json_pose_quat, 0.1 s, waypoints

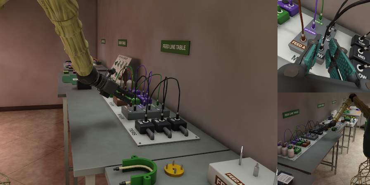R 743 -376 118, 85 -1 -52, -1 -100 0, 20. Camera 215 -1279 378, 54 82 -22, 84 -54 4
{"arm": {"position": [0.743, -0.376, 0.118], "rotation": [0.002, 0.872, -0.006, 0.490], "gripper": 0.020}}

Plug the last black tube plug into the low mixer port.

{"arm": {"position": [0.721, -0.369, 0.150], "rotation": [0.004, 0.890, -0.004, 0.456], "gripper": 0.035}}
